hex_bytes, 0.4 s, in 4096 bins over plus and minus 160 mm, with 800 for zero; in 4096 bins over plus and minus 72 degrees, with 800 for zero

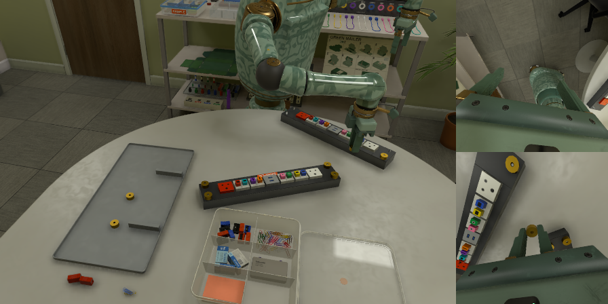R 415 669 918, -1 100 0, 4 0 -100, 23. L 718 530 1430, 0 100 0, -66 0 -75, 110. Base. Camera 763, 1 61 80, 100 -1 0

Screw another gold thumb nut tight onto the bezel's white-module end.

D276C47FD7F48066D2E358047FF802800800800000800800800
